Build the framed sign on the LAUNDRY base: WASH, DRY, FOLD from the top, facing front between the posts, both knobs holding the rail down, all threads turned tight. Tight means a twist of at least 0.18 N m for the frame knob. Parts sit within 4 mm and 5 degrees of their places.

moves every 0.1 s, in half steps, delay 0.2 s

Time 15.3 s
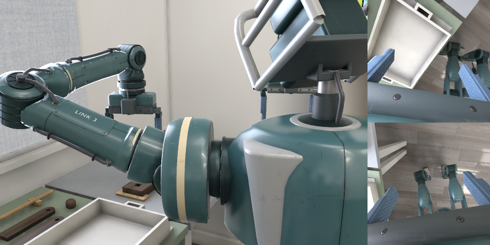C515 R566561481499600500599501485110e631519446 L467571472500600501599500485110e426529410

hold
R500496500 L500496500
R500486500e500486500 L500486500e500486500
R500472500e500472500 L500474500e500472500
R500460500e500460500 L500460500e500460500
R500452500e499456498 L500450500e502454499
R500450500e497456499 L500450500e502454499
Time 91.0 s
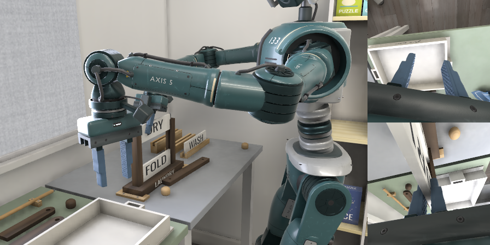C515 R464591548480591463588499452008e525537625 L464570414500600500426500432046e537528405

R502564499
R502548499
R502532499
R500518500
R500510500
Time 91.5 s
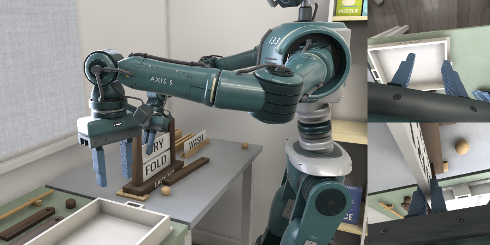C515 R464607548480590462588499453008e525544623 L464570414500600500426500432046e537528405

hold
hold
R500500500500500500500
hold
hold
hold
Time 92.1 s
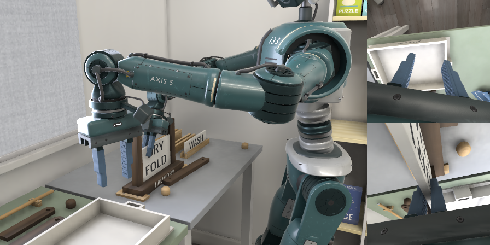C515 R464608548480591463588500453008e525544623 L464570414500600500426500432046e537528405

hold
hold
hold
hold
R500500500500500500520
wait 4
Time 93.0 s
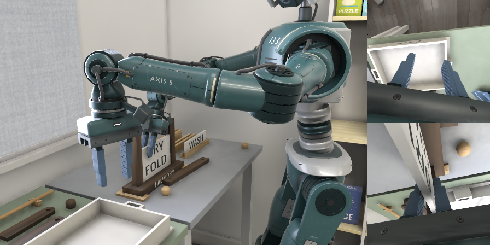C515 R464608548480591463588500453026e525544623 L464570414500600500426500432046e537528405

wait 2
R500498500
R502490499
R502474499
R504458502
R512448509
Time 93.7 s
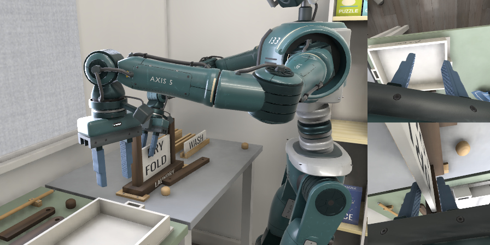C515 R464605548480591463588500453028e525542623 L464570414500600500426500432046e537528405

R525446518
R545452531
R564460543499500498512
R579472552
R586482560
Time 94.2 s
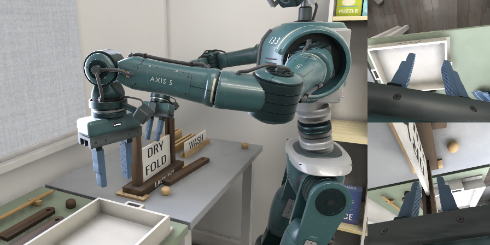C515 R473593554480591463588500453031e531536634 L464570414500600500426500432046e537528405

R588490563
R586494567
R579500576
R573506584
R560514590
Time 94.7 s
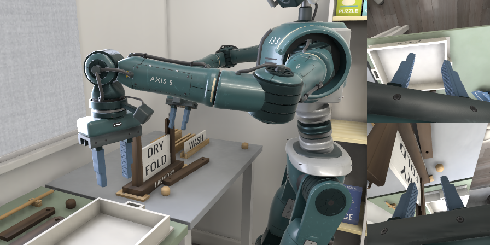C515 R495590572480591463588500452040e552533652 L464570414500600500426500432046e537528405

R548520593
R532530595
R519538596500500500500
R504548603
R496556604
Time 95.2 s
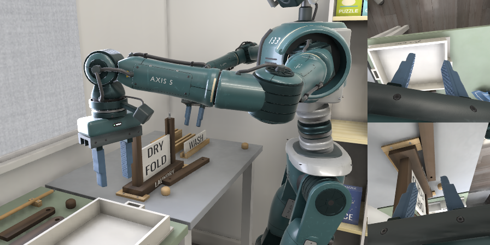C515 R506596597480590462588500453040e576530662 L464570414500600500426500432046e537528405

R489558601
R485554591
R484548578
R487538562e490502499
R493526542
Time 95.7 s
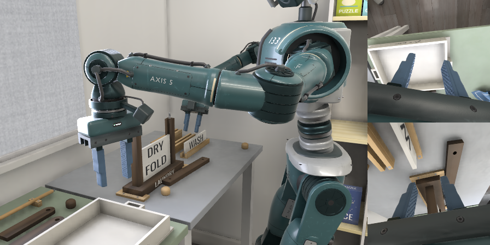C515 R503610622480590462588500453040e581531662 L464570414500600500426500432046e537528405

R495514526
hold
hold
hold
R502508503
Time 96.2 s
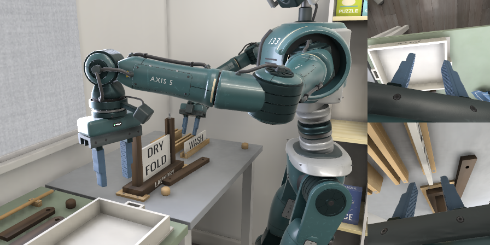C515 R502614628480590462588500453040e580531662 L464570414500600500426500432046e537528405

R504518507
R505534509
R504544507
R503550505
R502550503
R500540500
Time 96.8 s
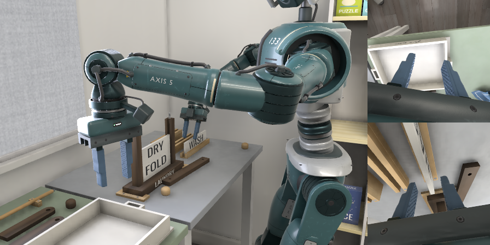C515 R503621629480590462588500453040e578534661 L464570414500600500426500432046e537528405

R500524500
R500510500
hold
R500500500
R500500500500500500460
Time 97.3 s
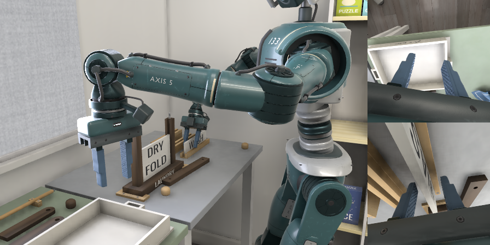C515 R503629630480590462588500453040e576537661 L464570414500600500426500432046e537528405

hold
hold
hold
hold
hold
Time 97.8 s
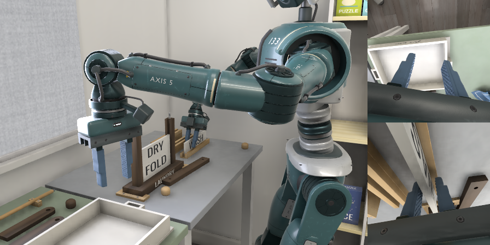C515 R503629630480590462588500453014e576537661 L464570414500600500426500432046e537528405

hold
hold
R500494500
R500486500
R500472496
R501462486
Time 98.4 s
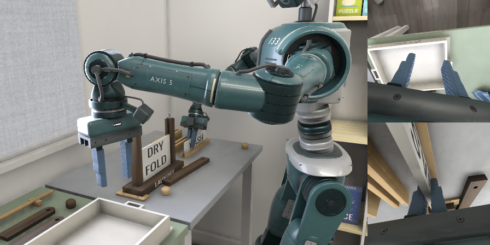C515 R503627630480590462588500453008e576536661 L464570414500600500426500432046e537528405

R501452471
R502448454
R503446428
R502448407
R502450393
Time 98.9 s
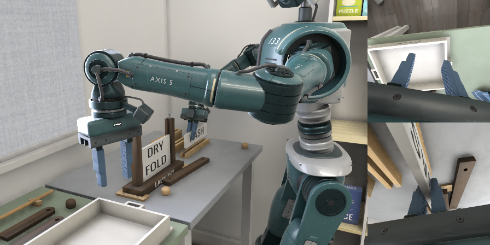C515 R503615620480590462588500453008e579533662 L464570414500600500426500432046e537528405

R503450386
R503452386e454498491
R500454392
R490454396
R477452397
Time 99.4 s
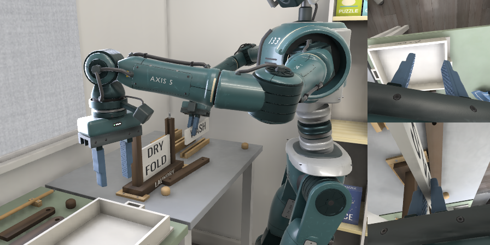C515 R504602591480591463588500453008e569532660 L464569414500600500426500432046e537528405

R458450401
R442448406
R428448413e400488440
R419448418
R417448422501498502500
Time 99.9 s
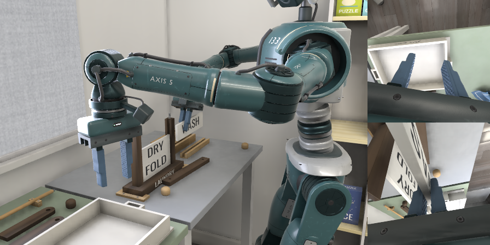C515 R492589565480591462588500453008e545533648 L464570414500600499426500432046e537528405

R422452426
R436460438
R450468453
R466476467
R477484479
